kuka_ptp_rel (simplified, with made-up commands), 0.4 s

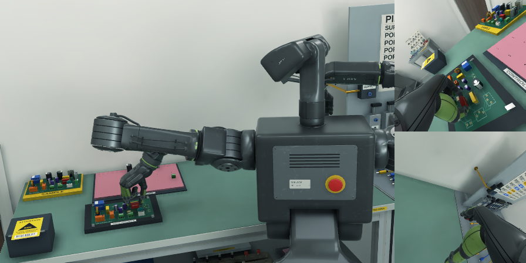R joints 113 22 -89 107 -103 99 -83, 459 -38 1053, 0 0 -100, 97 -26 0, 96, tips 15 -12 123, 21 106 124, 4 106 125, -13 107 122, -28 104 102. L joints 47 112 -68 128 63 -92 136, 208 557 867, 0 0 -100, 37 -93 0, 11, tips 16 -28 125, 15 -65 126, 7 -43 69, -10 -41 60, -21 -41 55. Torso joints 349. Base. Camera -1204 83 1559, 94 17 -30, 15 -99 -7

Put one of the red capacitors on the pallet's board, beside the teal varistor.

L: PTP_REL {A1 -0.25, A2 -0.16, A3 -0.47, A4 -0.09, A5 -0.40, A6 0.46, A7 0.34}
L: GRIP(0.0)
L: SET_thumb({thumb_x -1.6, thumb_y -0.7, thumb_z 0.2})
